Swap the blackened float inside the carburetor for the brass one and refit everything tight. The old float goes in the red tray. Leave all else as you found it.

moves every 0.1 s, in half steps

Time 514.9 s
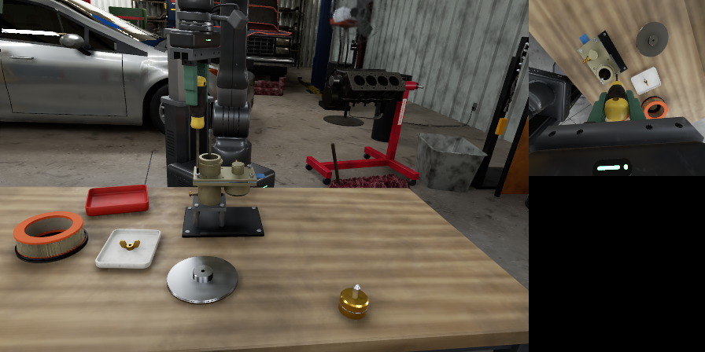C522 R472536431500600500477500403031e482465522

R501502502500384500500
R501502502500382500500
R501502502500382500500
R502502504500384500500
R501502502500384500500
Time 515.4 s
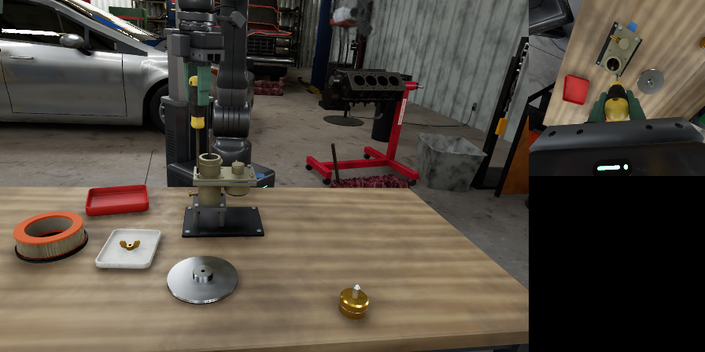C522 R472536431500600500574500433031e482465522

R501502502500390500500
R501496502500430500500
R501484502500474500500
R502454504
R499434507
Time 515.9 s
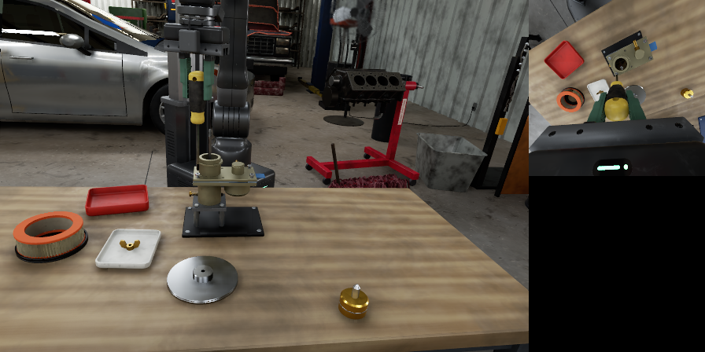C522 R472532431500600500598500478031e482465523

R492446526
R488474545
R492494559
R498506561
R502536541
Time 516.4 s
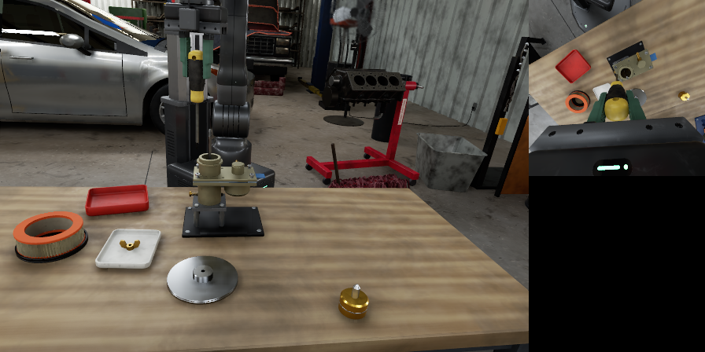C522 R470526443500600500598500478031e481464534

R502560519
R502546504
hold
hold
R501498502
hold
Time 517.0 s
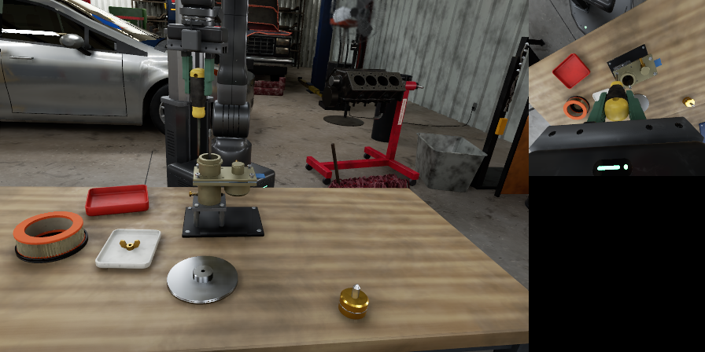C522 R470534445500600500598500478031e481463536

R501502502
R501504502499500503500
R501510502
R503512501500508500500
R501508502500546500500
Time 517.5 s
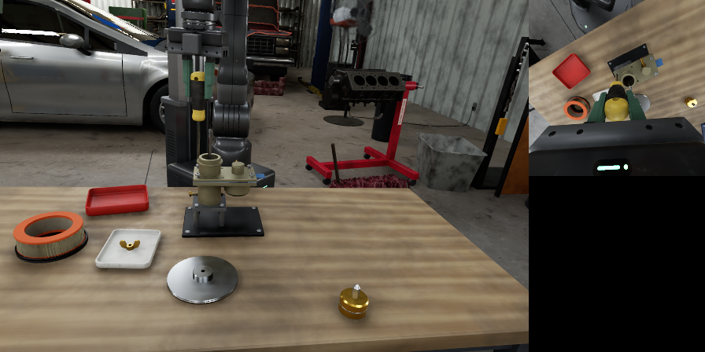C522 R470536445499600500597501476031e481464535

R500504500500588500500
R501504502500610500500
R501504502501614502500
R499504503501614502500
R499504503500614500500
